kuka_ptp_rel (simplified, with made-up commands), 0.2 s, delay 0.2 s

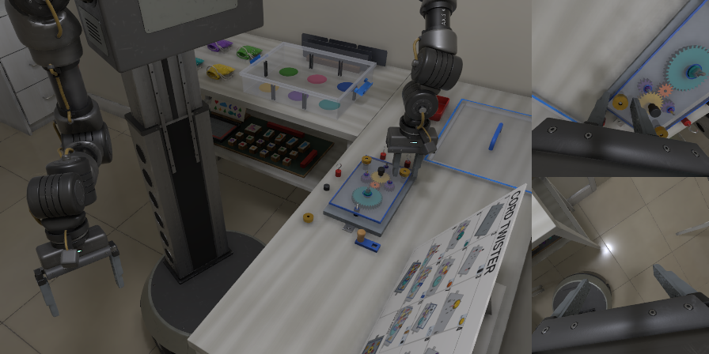R joints -12 -2 23 127 7 -99 -29, 333 -402 96, 23 -13 -97, -1 -99 13, 110. L joints 70 49 -112 95 -54 -16 -88, 436 377 50, 0 0 -100, -66 -75 0, 37. Torso joints 868. Base. Camera 953 -413 789, -63 44 -64, 60 80 -4

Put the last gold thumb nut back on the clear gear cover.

R: PTP_REL {A1 0.12, A2 0.05, A3 0.00, A4 -0.16, A5 0.00, A6 -0.02, A7 -0.01}
L: PTP_REL {A1 -0.95, A2 -3.01, A3 3.06, A4 4.12, A5 -4.37, A6 -2.83, A7 22.50}
